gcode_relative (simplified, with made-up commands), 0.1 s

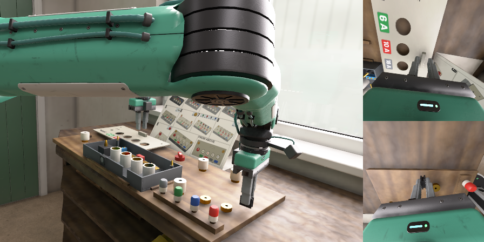R 602 -465 835, 1 0 -100, -98 -19 0, 12. L 745 163 856, 0 0 -100, 100 0 0, 23. Base. Camera 40 -778 1145, 69 69 -21, 71 -70 8

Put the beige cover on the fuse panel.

T1 G91 G1 X-5.4 Y9.8 Z16.0 A0.0 B-0.1 C-0.5 S0.4
